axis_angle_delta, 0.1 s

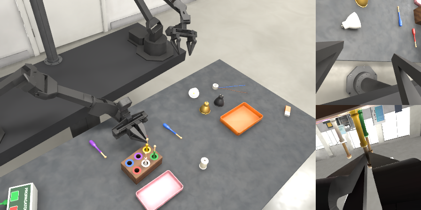R 514 -17 100, 100 -6 6, 6 100 0, 4. L 299 421 168, 55 -42 -72, -26 -91 34, 66. Camera 919 -405 855, -47 51 -72, 70 72 6

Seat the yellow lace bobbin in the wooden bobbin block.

right position: 0.0 0.0 0.0; rotation: 0.91 -0.34 -0.22 0.1; gripper: 2.0
left position: 0.0 0.0 0.0; rotation: -0.44 0.26 0.86 0.1
